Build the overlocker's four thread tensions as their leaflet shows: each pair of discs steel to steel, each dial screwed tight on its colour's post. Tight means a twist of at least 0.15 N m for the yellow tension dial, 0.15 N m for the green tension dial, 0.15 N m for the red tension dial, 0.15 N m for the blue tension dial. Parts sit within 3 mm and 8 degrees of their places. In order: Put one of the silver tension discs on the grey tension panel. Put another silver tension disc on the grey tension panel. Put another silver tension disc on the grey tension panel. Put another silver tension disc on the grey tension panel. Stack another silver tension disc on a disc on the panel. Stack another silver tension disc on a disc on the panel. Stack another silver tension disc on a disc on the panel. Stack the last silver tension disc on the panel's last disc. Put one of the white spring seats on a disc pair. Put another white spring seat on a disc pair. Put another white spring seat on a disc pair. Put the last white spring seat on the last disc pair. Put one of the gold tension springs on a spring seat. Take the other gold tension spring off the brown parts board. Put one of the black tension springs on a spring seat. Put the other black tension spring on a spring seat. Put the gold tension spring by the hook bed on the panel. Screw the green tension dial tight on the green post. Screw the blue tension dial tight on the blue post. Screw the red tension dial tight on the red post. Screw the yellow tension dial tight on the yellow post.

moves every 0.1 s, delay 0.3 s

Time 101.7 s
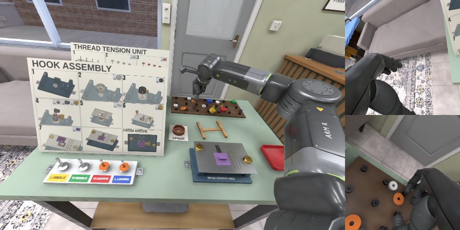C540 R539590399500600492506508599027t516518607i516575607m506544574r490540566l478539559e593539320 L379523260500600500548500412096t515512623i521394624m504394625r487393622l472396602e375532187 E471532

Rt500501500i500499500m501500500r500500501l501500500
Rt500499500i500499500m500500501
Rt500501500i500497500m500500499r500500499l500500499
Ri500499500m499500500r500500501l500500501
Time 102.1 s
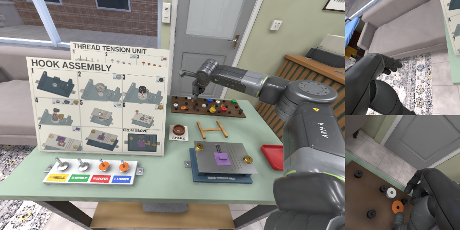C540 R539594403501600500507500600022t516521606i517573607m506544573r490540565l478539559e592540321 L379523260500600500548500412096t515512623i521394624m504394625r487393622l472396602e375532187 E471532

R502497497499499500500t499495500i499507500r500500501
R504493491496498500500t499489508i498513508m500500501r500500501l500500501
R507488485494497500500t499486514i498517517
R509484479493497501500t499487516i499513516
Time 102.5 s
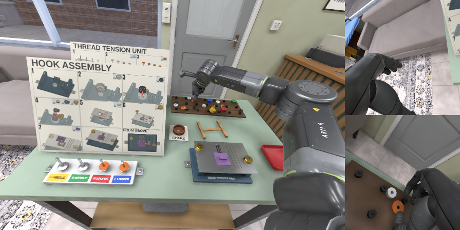C540 R539593403501600499506501600022t516521606i517572607m506543574r490540566l479539560e592540321 L379523260500600500548500412096t515512623i521394624m504394625r487393622l472396602e375532187 E471532

R511484476493497501500t500493510
R511485476493497500500t501497504
R508492482493497500500t502500501
R504501490494497501500t501499501
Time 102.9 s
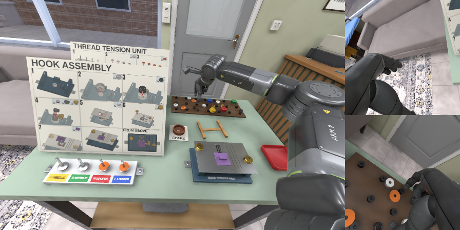C540 R543588395500600490502510599048t515504623i515591625m506544574r490540566l478539560e598539317 L379523260500600500548500412096t515512623i521394624m504394625r487393622l472396602e375532187 E471532

R502505496495498500500
Rt498499500
R500500499500500500500
R500499499t499500500
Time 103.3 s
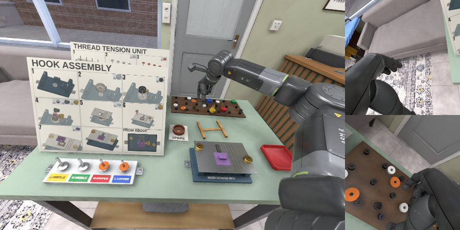C540 R545587389500598481498519598048t516504625i515590625m506544574r490540566l478539560e600539316 L379523260500600500548500412096t515512623i521394624m504394625r487393622l472396602e375532187 E471532

hold
R500502499
R500508499
R501512499
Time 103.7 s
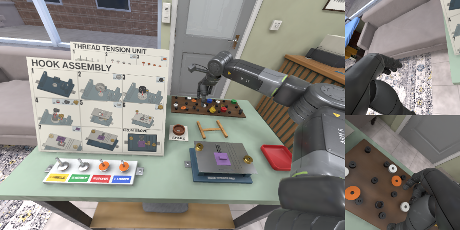C540 R545588389500598481498519598049t515503624i515590625m506544574r490540566l478539560e599539316 L379523260500600500548500412096t515512623i521394624m504394625r487393622l472396602e375532187 E471532

R501511499
R500508499
hold
R498500500
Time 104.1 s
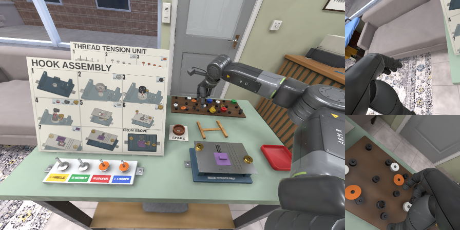C540 R545592389500598481498519598048t515503625i515590625m506544574r490540566l478539560e600540316 L379523260500600500548500412096t515512623i521394624m504394625r487393622l472396602e375532187 E471532

R495499502
R494499503
hold
R500494499e499495500
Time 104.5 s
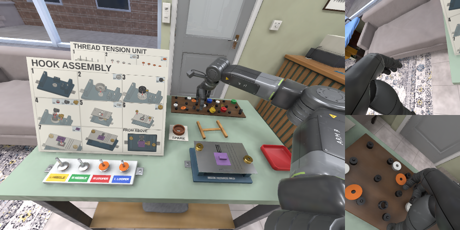C540 R544593390500598481498519598048t515503625i515590625m506544574r490540566l478539560e599541317 L379523260500600500548500412096t515512623i521394624m504394625r487393622l472396602e375532187 E471532

R502486498
R502484498
hold
R500497500
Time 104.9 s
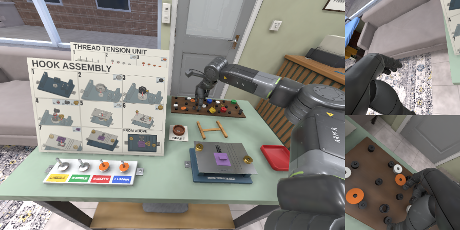C540 R543592391500598481498519598048t515503625i515590625m506544574r490540566l478539560e598540317 L379524260500600500548500412096t515512623i521394624m504394625r487393622l472396602e375532187 E471532

hold
hold
R497498507504501500500t500503497i500494492
R493499518507502500500t501508490i501489483
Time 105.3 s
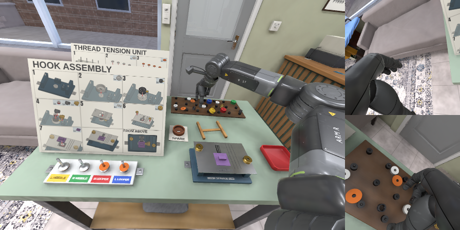C540 R543590391500598481498519598048t515503625i515590625m506544574r490540566l478539560e598539317 L379524260500600500548500412096t515512623i521394624m504394625r487393622l472396602e375532187 E471532

R490502526509502500500t500511483i501489483
R489506528509502500500t500509485i501491489
R492509519509502500500t501510491i501497497
R496510508508502500500t500503497i500496500
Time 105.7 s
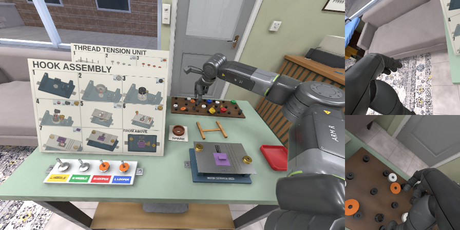C540 R541590396500599488500512599037t516510619i515580614m506544574r490540566l478539560e596539319 L379524260500600500548500412096t515512623i521394624m504394625r487393622l472396602e375532187 E471532

R500506501t500503499i500496500
Rt500499499i500499500
Rt500503499i500497499m500500498r500500498l501500498
Rt501503500i500499500m500500501r500500499l501500500
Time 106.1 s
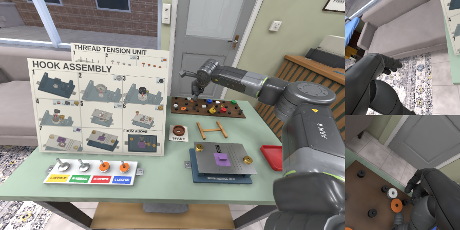C540 R538594404500600499502501600024t516519607i516573608m506544574r490540566l478539560e592541321 L379524260500600500548500412096t515512623i521394624m504394625r487393622l472396602e375532187 E471532

R500500499501500500500t500501500i500497500m500500499l500500499
R501506499i500500501m500500501r500500501l500500501
R502513499t500501500
R501514500i500501500
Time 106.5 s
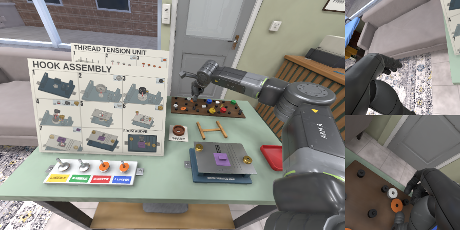C540 R538594404500600499502501600021t516521606i517571607m506543574r490540565l479539559e592541321 L379524260500600500548500412096t515512623i521394624m504394625r487393622l472396602e375532187 E471532

R500511500
R500506499
R500504499
hold
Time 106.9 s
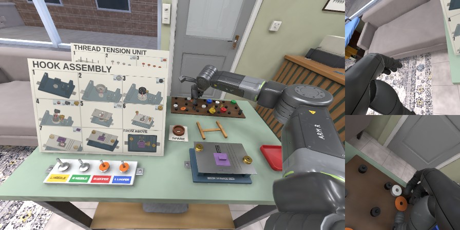C540 R539599404500600500502500600020t516522606i517571608m506544574r490540566l479539560e592543321 L379524260500600500548500412096t515512623i521394624m504394625r487393622l472396602e375532187 E471532

hold
hold
Rt500502500i500498501
Rt501505500i501496501
R501500499500500500500
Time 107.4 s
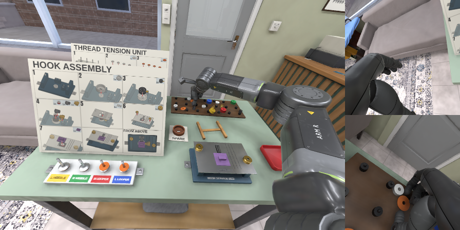C540 R538601404500600500502500600020t516523606i517571607m506544574r490540566l479539560e592544322 L379524260500600500548500412096t515512623i521394624m504394625r487393622l472396602e375532187 E471532

Ri501495500
R500501498t500502500i500495500
R500501498500500500500i500495500
Rt500498500i499500500
Rt500500499i500498499m500500499r500500499l500500499
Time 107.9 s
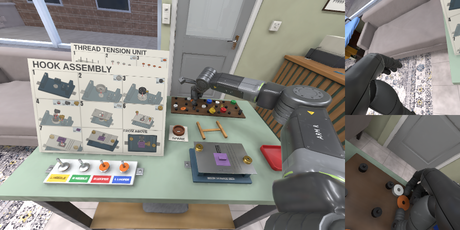C540 R539601404500600501503499600013t517527606i518568608m506544574r490540566l479539560e592544321 L379524260500600500548500412096t515512623i521394624m504394625r487393622l472396602e375532187 E471532

R501500498m500500497r500500497l500500497
R501496498t500502499i500496499l501500497
R501490497m500500497r500500497
R501482493m500500497r500500497l501501498
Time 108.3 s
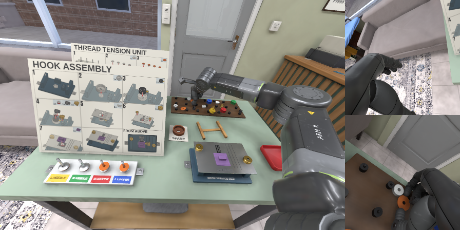C540 R539601404500600501503499600013t517527606i517566607m506544573r490540565l479539559e592544321 L379524260500600500548500412096t515512623i521394624m504394625r487393622l472396602e375532187 E471532

R502475485i500498500m500500497e510491493
R504471472r500501498l500501498e517490488
R505470459t500501500
R504469449i500497499
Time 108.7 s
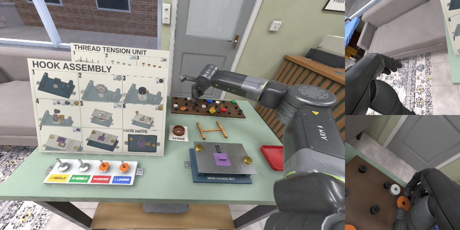C540 R539596402500600501503499600012t517527606i517566607m506544570r490540562l479540556e594543320 L379524260500600500548500412096t515512623i521394624m504394625r487393622l472396602e375532187 E471532

R502470442499499500500
R498470439
R494471438t500503499i501496499
R490473438m500500499r500501499
